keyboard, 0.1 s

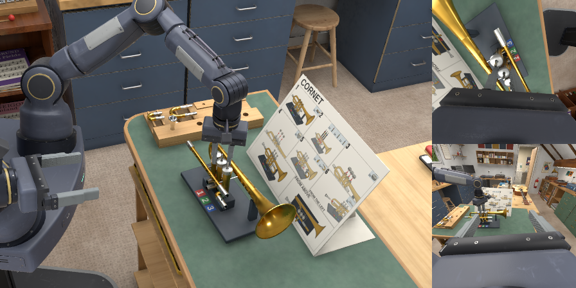R -197 732 735, 90 15 42, 44 -13 -89, 110. L 84 973 1062, 0 100 0, -99 0 11, 27. Base. Camera 1130, 5 65 75, 100 -7 0

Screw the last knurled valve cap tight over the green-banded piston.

L> q12 z15
